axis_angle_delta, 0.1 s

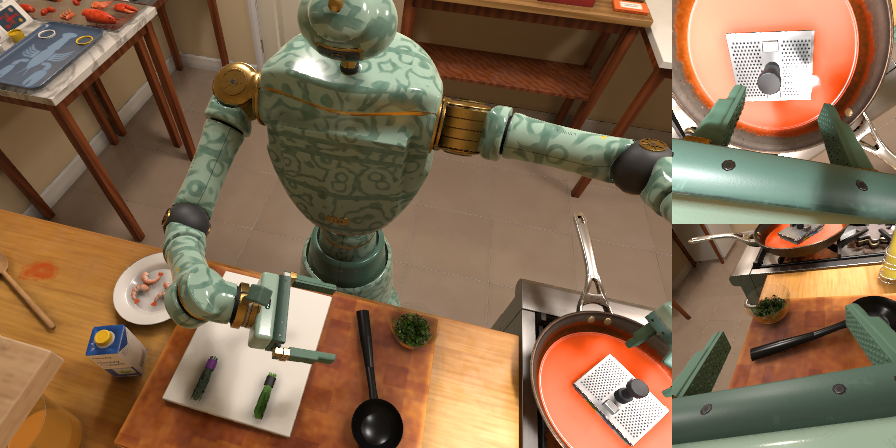R 514 66 1102, -20 90 -38, 98 22 0, 110. L 457 580 1092, 1 -1 -100, -86 -51 -1, 70. Base. Camera 790 143 1740, -59 -14 -79, -24 97 1

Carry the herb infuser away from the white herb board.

right position: 0.0 0.0 0.0; rotation: -0.95 -0.30 0.02 0.1
left position: -1.5 -1.2 2.2; rotation: -0.35 0.90 0.26 0.3
base: 0.0 0.0 0.0
